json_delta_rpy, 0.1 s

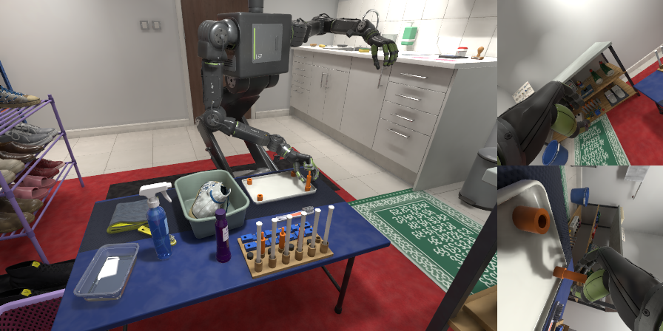R 392 -2 64, 76 -35 -56, 44 89 5, 27, tips 15 26 124, 24 69 126, 6 68 125, -10 42 59, -22 41 54. L 394 412 499, 36 -14 -92, -85 35 -39, 30, tips 15 -24 124, 21 -69 126, 4 -70 125, -13 -71 121, -27 -72 110. Base. Camera 980 -777 631, -70 54 -47, 61 79 0

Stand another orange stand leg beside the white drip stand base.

{"right": {"grip": 0.31}}
